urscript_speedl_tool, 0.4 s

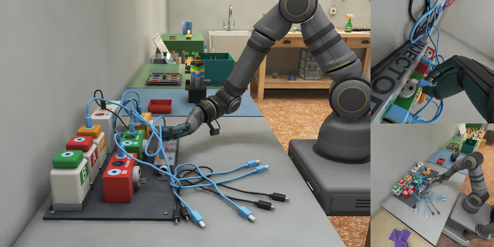R -53 333 863, -94 33 -3, -1 -11 -99, 10, tips 13 28 104, 19 49 106, 1 51 108. Base. Camera 415, 0 33 94, 100 0 0

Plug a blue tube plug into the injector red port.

speedl(in_tool([-0.005, 0.000, -0.002, 0.00, 0.00, 0.00]), a=5)
rq_move(255)
set_thumb([0.000, 0.000, -0.002])
set_index([0.000, 0.000, 0.000])
set_middle([0.000, 0.000, 0.000])
set_base([0.000, 0.000, 0.000])
